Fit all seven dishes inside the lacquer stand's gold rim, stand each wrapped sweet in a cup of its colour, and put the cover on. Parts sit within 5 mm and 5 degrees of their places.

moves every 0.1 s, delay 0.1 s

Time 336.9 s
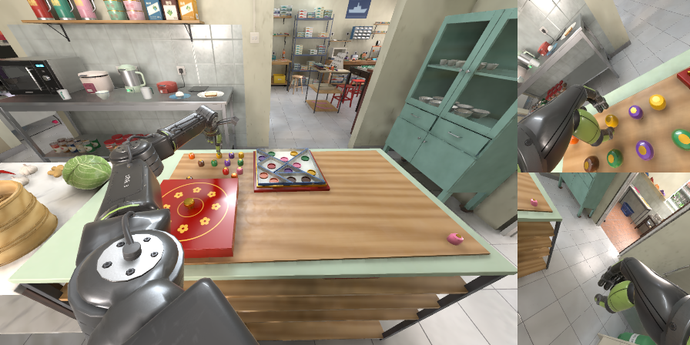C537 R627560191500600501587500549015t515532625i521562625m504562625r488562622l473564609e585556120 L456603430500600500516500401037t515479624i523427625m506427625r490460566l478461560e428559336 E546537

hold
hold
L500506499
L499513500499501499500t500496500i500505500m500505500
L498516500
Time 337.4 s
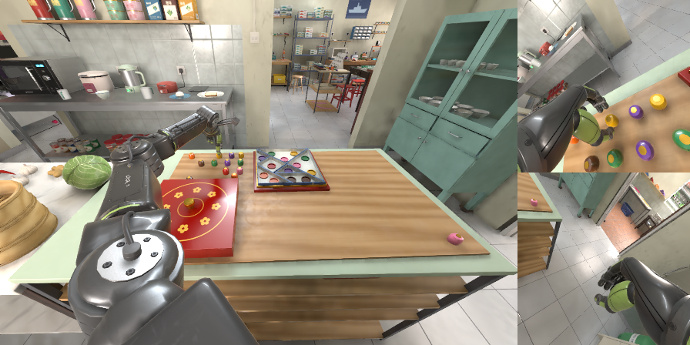C537 R627560191500600501587500549015t515532625i521562625m504562625r488562622l473564609e585556121 L456605430500600500516500401037t515479624i523427625m506427625r490460566l478461560e428559336 E546537

L498514500t500496500i500505500m500505500
L499508500t500496500i500504500m500504500
hold
Lt500499500i500501500
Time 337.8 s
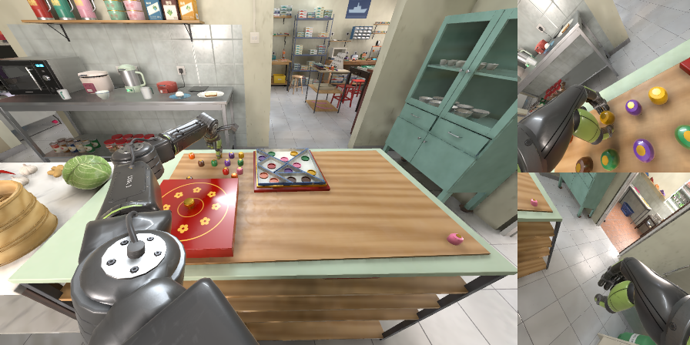C537 R627559191500600501587500549015t515532625i521562625m504562625r488562622l473564609e585556120 L455610430501600499515499401025t515474624i523434625m506434625r490460566l478461560e428560336 E546537

Lt501492498i500504499m500504498r500499498l501500499
Lt501489497i499506498m500505498r500500497l501500497
Lt501491498i499505499r500500497
L501498500i499505499r500500497l501500497
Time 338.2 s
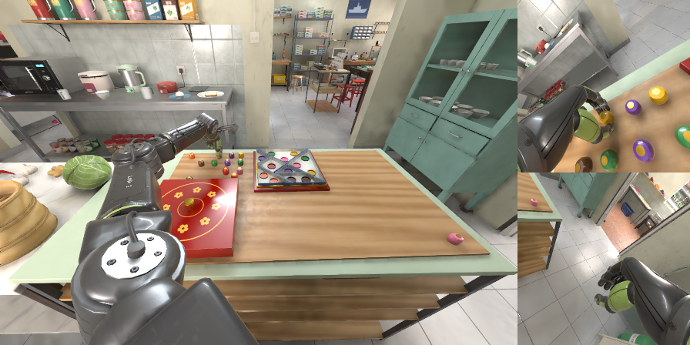C537 R627560191500600501587500549015t515532625i521562625m504562625r488562622l473564609e585556120 L455610430501600499515499401022t515472624i524435625m506435624r490460564l479460558e428560336 E546537

L501492499r500500497
L503483499r500500497l500500498
L513473500501502500500t501493499r500500497l500500498e501492500
L525467499503504500500i500504499m500503500l500500498
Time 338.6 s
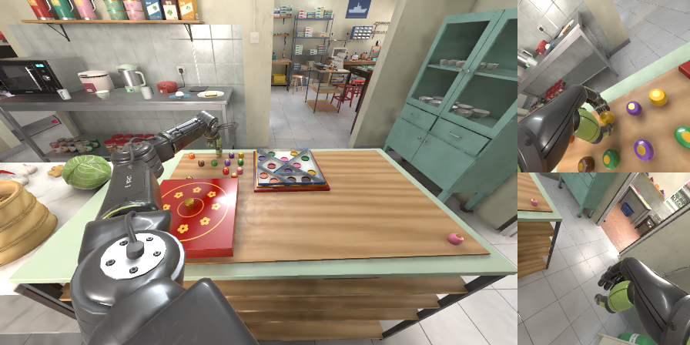C537 R627559191500600501587500549015t515532625i521562625m504562625r488562622l473564609e585556120 L456606430501600499515499401022t515472624i523435625m506436624r491460560l479460555e428558336 E546537

L539469499504506501500t501494499m500502500r500499498l500499498
L548476499505508501500l500499498
L554486499506509501500t500496499i499502499
L555495498506508500500t500497499m500501499r499498500l500499500
